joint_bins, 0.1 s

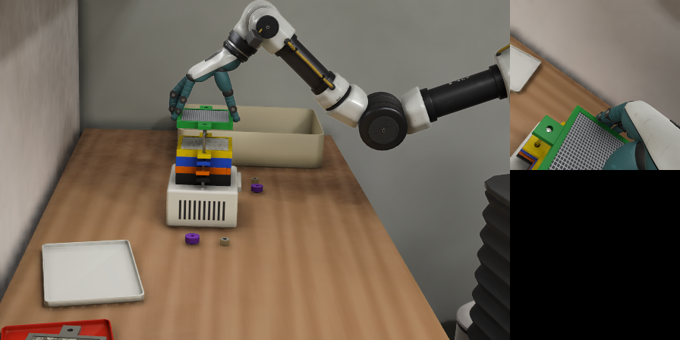R joints 62 18 74 12 -95 4, 657 -375 211, 2 4 -100, 99 -17 1, 96, tips 14 -15 122, 21 107 124, 4 106 125, -12 106 122, -28 102 104. Torso joints 297. Base. Camera 948 1263 623, -23 -93 -30, -97 22 5

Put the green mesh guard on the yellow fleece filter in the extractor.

127 128 128 128 129 128 246 128 128 128 128 128 128 128 128 128 128 128 128 128 128 128 128 128 128 128
